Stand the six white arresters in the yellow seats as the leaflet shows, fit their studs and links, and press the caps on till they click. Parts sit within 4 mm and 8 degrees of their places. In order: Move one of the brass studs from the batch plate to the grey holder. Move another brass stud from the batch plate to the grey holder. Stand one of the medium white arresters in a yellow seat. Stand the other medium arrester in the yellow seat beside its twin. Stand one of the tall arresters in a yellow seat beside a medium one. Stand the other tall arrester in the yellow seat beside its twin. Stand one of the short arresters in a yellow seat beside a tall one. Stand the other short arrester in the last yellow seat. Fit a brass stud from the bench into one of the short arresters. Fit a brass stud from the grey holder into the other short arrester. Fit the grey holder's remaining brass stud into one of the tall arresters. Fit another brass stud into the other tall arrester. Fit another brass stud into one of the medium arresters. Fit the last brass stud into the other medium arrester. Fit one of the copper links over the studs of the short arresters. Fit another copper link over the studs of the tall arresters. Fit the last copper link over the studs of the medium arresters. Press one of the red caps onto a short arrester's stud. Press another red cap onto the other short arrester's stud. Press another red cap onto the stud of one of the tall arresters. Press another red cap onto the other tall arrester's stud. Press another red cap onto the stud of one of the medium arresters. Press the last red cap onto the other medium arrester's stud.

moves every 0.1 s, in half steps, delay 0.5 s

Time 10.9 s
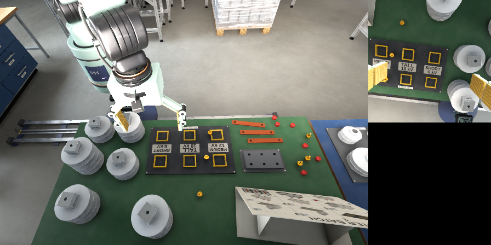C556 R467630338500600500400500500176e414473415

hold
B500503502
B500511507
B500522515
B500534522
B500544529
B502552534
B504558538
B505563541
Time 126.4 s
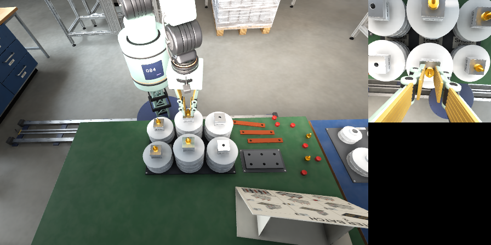C556 R495656378500600500400500508021e474463420

R500494500
R502468500
R506438499
R531426493
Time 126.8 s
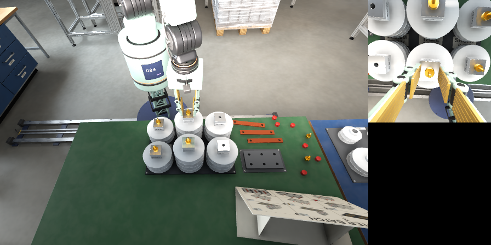C556 R495656378500600500400500508042e474463420

R564438484
R593474475500498502500
R607510474
R612534471502498500500
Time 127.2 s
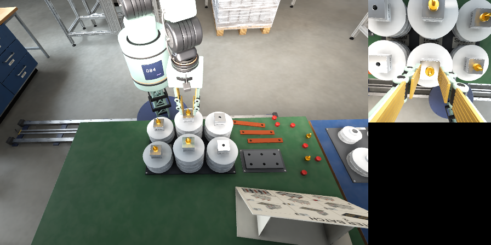C556 R496652378500600500400500508042e473462422

R612538471502498498500
R608538472499498496500
R608542472
R610544471499498496500
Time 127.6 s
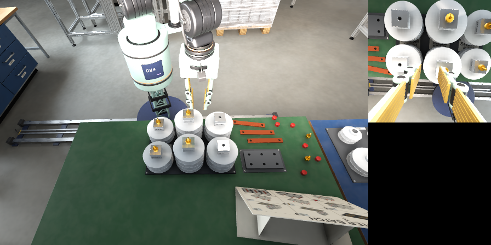C556 R510642374499600499400499507042e475457430

R609544474
R609544474497498495500
R610544471497496495500
R610542471
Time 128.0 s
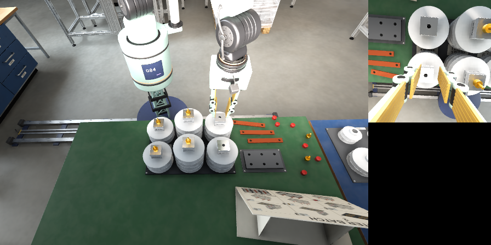C556 R532649369498600501400498506042e491467424

R610544471
R608544472497498495500
R610544471
R610544471497498495500
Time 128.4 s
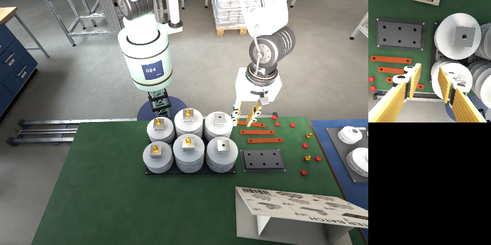C556 R555658363498600501400498505042e506480418

R609544474
R608544472497498495500
R608544472497496495500
R610544471
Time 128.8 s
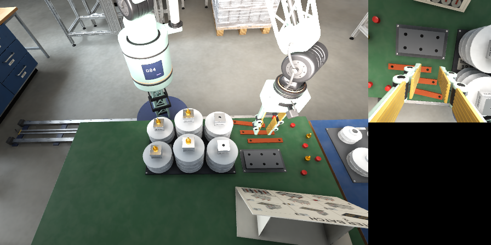C556 R577667357498600501400498503042e521494414

R608546472
R607546472497498495500
R601546474
R583542477497498495500
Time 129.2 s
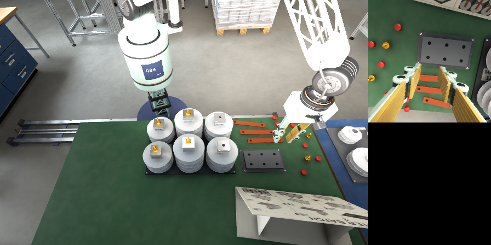C556 R600675351498600501400498502042e534511411

R566538483
R541530489
R523524493
R509514496
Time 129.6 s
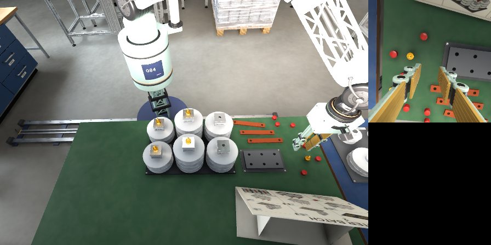C556 R622684346497600501400497500042e546532408

hold
hold
hold
R500532500
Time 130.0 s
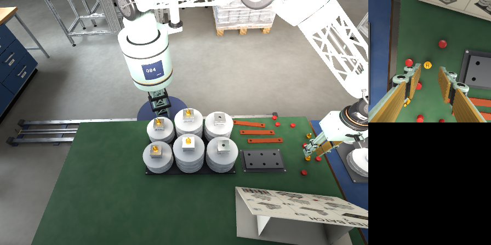C556 R634690343498600501400498500042e553549407

R500560500
R500570498
R500548498
R502524500
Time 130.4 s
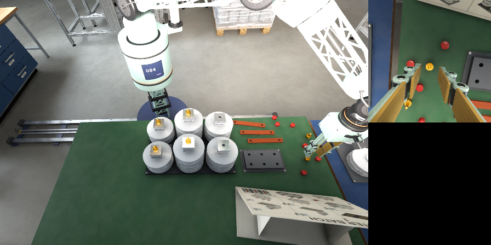C556 R634691343500600500400500500042e554550407

hold
hold
hold
R498500500500500500460
